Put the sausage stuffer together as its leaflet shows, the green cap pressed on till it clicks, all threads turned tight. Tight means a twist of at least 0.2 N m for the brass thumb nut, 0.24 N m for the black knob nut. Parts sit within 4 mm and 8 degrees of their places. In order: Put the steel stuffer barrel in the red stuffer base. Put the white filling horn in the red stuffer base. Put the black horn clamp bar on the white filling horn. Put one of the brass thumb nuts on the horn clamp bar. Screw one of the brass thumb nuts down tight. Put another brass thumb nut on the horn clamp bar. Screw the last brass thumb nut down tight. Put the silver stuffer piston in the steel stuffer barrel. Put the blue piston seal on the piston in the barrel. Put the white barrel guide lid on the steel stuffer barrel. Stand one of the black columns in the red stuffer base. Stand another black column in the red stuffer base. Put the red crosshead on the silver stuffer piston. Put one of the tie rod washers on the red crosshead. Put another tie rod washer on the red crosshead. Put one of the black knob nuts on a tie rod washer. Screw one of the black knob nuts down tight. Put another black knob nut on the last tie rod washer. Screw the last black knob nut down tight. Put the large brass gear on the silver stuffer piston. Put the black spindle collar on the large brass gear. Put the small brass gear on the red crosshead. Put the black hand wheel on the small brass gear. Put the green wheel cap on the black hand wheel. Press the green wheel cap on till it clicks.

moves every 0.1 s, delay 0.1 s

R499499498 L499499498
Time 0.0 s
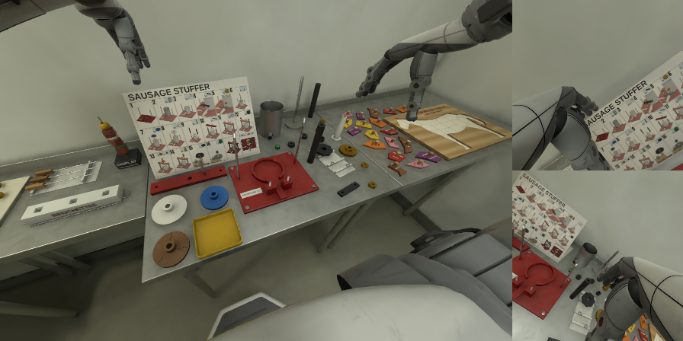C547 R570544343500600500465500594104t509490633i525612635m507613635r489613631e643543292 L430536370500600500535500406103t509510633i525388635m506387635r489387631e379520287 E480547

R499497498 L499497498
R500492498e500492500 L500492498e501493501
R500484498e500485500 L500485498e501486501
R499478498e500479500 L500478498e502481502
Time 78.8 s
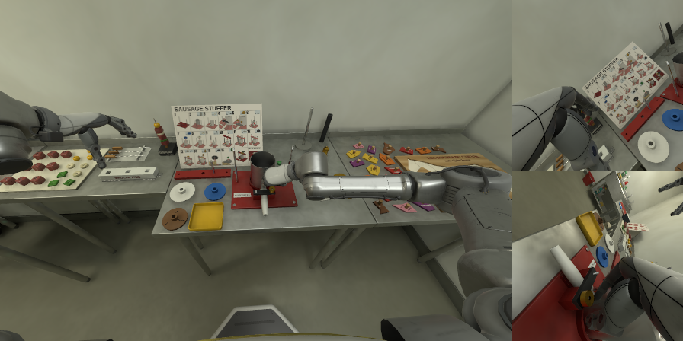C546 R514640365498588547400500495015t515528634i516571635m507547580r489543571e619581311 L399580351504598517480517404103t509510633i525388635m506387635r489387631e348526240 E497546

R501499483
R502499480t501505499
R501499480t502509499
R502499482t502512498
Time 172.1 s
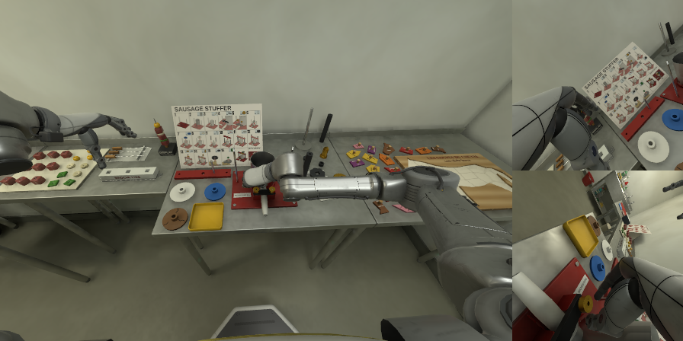C546 R497639362498588547400501495019t514524635i516572635m507547580r489544571e607587317 L399580351504598517480517404103t509510633i525388635m506387635r489387631e349526240 E497546

R501500482
R502500480t501507499
R501499480t502510499
R499499484t502512498
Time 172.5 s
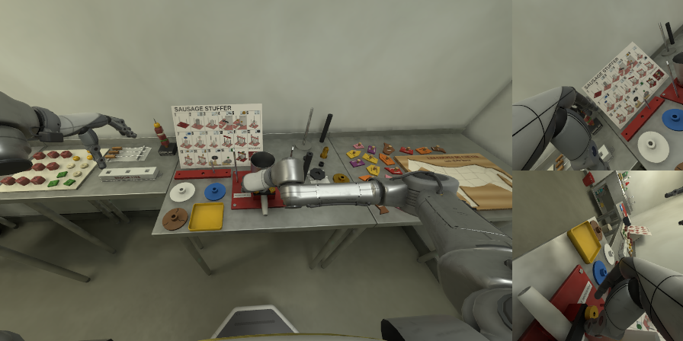C546 R497640355498588547400500495020t514523635i516573635m507547580r489544571e608590315 L399580351504598517480517404103t509510633i525388635m506387635r489387631e348526240 E497546

R499499491t502512498
Rt502508498
Rt501505499
hold
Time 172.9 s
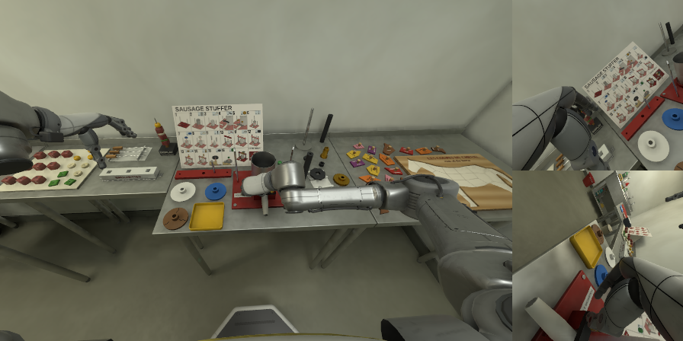C546 R498640354498588547400500495013t515531633i516573635m507547580r489544571e609591315 L399580351504598517480517404103t509510633i525388635m506387635r489387631e349526241 E497546

R506499500t500503500
R519499500t500501500
R526500503t500498501
R518500508t499495501
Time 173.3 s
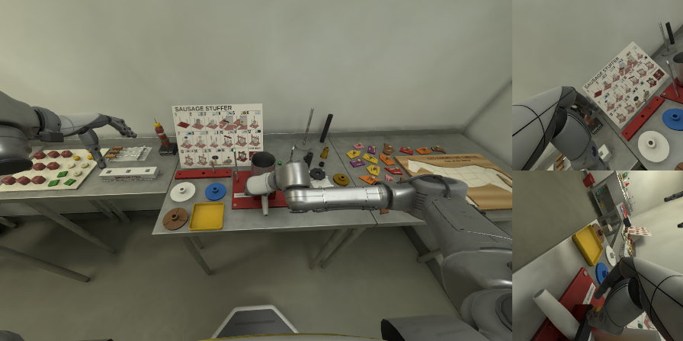C546 R504640355498588547400500495011t516533633i516573635m507547580r489544571e614588312 L399580351504598517480517404103t509510633i525388635m506387635r489387631e349526240 E497546

R507499513
R501499516
R501500519
R502500520t500499500i499492499
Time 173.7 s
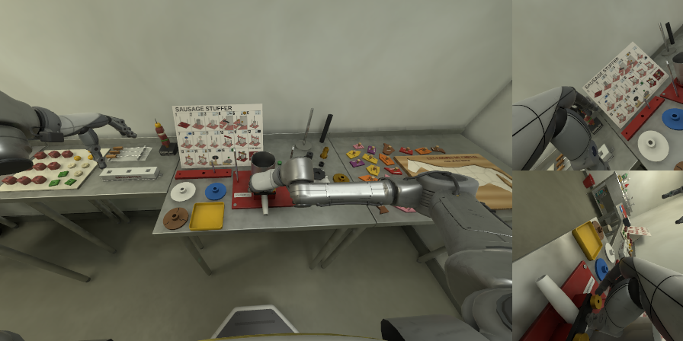C546 R505640362498588547400500494018t515529634i516579636m507547580r489544571e614585314 L399581351504598517480517404103t509510633i525388635m506387635r489387631e349526241 E497546

R497500515i500490499
R483499505i500492499
R475498496i500499500
R483498489i500502500
